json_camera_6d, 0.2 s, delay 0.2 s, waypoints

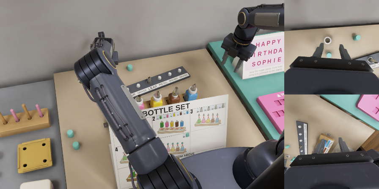R 349 -115 1041, -6 63 78, 73 56 -40, 47. L -168 -131 1208, -10 22 97, 99 -7 12, 52. Base. Camera 951, 5 -63 -78
{"right": {"position": [0.349, -0.115, 1.041], "rotation": [0.681, -0.545, 0.488, 0.730, 0.558, -0.395], "gripper": 0.047}, "left": {"position": [-0.168, -0.131, 1.208], "rotation": [-0.090, -0.972, 0.216, 0.991, -0.065, 0.119], "gripper": 0.052}, "base": [0.000, 0.000, 0.000]}

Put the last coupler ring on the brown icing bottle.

{"right": {"position": [0.349, -0.116, 1.041], "rotation": [0.681, -0.545, 0.489, 0.730, 0.558, -0.395], "gripper": 0.047}, "left": {"position": [-0.192, -0.131, 1.253], "rotation": [-0.361, -0.929, 0.082, 0.893, -0.319, 0.317], "gripper": 0.052}, "base": [0.000, 0.000, -0.001]}
